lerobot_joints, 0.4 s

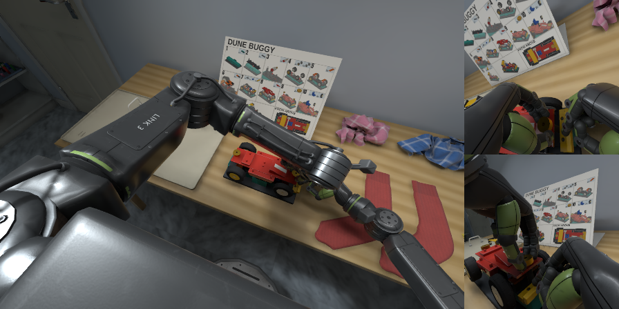R joints 16 41 -44 93 128 -24 -40, 441 -62 64, -5 85 -52, 89 28 37, 0, tips 21 44 80, 18 41 122, 6 43 75, -10 40 66, -22 39 60. L joints 80 3 -104 97 47 -97 122, 441 -37 98, -1 1 -100, -91 -41 1, 18, tips 16 -30 124, 23 -63 125, 6 -63 124, -10 -40 62, -21 -39 56. Torso joints 446. Base. Head 22 55. Camera 88 26 625, 53 22 -82, 38 -93 0
{"right_j1.pos": 16.1, "right_j2.pos": 40.5, "right_j3.pos": -43.9, "right_j4.pos": 93.1, "right_j5.pos": 127.9, "right_j6.pos": -24.2, "right_j7.pos": -40.3, "right_grip.pos": 0, "right_thumb_x.pos": 20.8, "right_thumb_y.pos": 43.6, "right_thumb_z.pos": 80.4, "right_index_x.pos": 18.3, "right_index_y.pos": 41.3, "right_index_z.pos": 122.0, "right_middle_x.pos": 5.7, "right_middle_y.pos": 43.1, "right_middle_z.pos": 74.6, "right_ring_x.pos": -9.8, "right_ring_y.pos": 40.3, "right_ring_z.pos": 66.2, "right_little_x.pos": -22.4, "right_little_y.pos": 39.0, "right_little_z.pos": 59.6, "left_j1.pos": 79.7, "left_j2.pos": 3.4, "left_j3.pos": -103.6, "left_j4.pos": 96.8, "left_j5.pos": 46.9, "left_j6.pos": -97.2, "left_j7.pos": 121.7, "left_grip.pos": 18, "left_thumb_x.pos": 15.7, "left_thumb_y.pos": -30.2, "left_thumb_z.pos": 124.0, "left_index_x.pos": 23.3, "left_index_y.pos": -63.2, "left_index_z.pos": 124.5, "left_middle_x.pos": 6.4, "left_middle_y.pos": -62.6, "left_middle_z.pos": 124.3, "left_ring_x.pos": -9.8, "left_ring_y.pos": -40.4, "left_ring_z.pos": 62.1, "left_little_x.pos": -20.7, "left_little_y.pos": -39.0, "left_little_z.pos": 56.1, "t1.pos": 445.9, "forward.pos": 0.0, "left.pos": 0.0, "turn_left.pos": 0.0, "pan.pos": 22.3, "tilt.pos": 54.7}

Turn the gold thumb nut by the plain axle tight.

{"right_j1.pos": 15.8, "right_j2.pos": 40.5, "right_j3.pos": -43.7, "right_j4.pos": 92.5, "right_j5.pos": 127.9, "right_j6.pos": -24.5, "right_j7.pos": -40.7, "right_grip.pos": 0, "right_thumb_x.pos": 20.9, "right_thumb_y.pos": 43.7, "right_thumb_z.pos": 79.7, "right_index_x.pos": 18.4, "right_index_y.pos": 38.4, "right_index_z.pos": 119.8, "right_middle_x.pos": 5.9, "right_middle_y.pos": 43.6, "right_middle_z.pos": 74.9, "right_ring_x.pos": -9.8, "right_ring_y.pos": 40.3, "right_ring_z.pos": 66.1, "right_little_x.pos": -22.4, "right_little_y.pos": 39.0, "right_little_z.pos": 59.5, "left_j1.pos": 85.7, "left_j2.pos": 17.7, "left_j3.pos": -110.2, "left_j4.pos": 106.8, "left_j5.pos": 41.1, "left_j6.pos": -59.6, "left_j7.pos": 80.6, "left_grip.pos": 3, "left_thumb_x.pos": 15.8, "left_thumb_y.pos": -33.9, "left_thumb_z.pos": 123.1, "left_index_x.pos": 22.9, "left_index_y.pos": -61.8, "left_index_z.pos": 123.8, "left_middle_x.pos": 6.4, "left_middle_y.pos": -61.0, "left_middle_z.pos": 123.4, "left_ring_x.pos": -9.9, "left_ring_y.pos": -40.5, "left_ring_z.pos": 60.6, "left_little_x.pos": -20.3, "left_little_y.pos": -40.2, "left_little_z.pos": 54.5, "t1.pos": 445.3, "forward.pos": 0.1, "left.pos": -0.1, "turn_left.pos": 0.0, "pan.pos": 22.2, "tilt.pos": 54.7}
